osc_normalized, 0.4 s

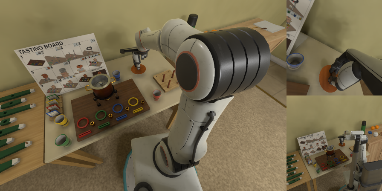R 649 76 81, 1 0 -100, 100 4 1, 13, tips 21 45 176, 33 76 178, 9 82 178, -14 59 80, -31 59 73. Base. Camera 13 145 614, 57 -10 -82, -17 -99 0

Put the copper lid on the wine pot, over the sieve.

[-0.243, -0.074, 0.132, 0.000, 0.000, 0.000, 1.00, 0.000, 0.000, 0.000, 0.000, 0.000, 0.000, -0.004, -0.008, -0.004, -0.005, 0.010, -0.005, -0.003, 0.006, -0.006, 0.000, 0.000, 0.000]
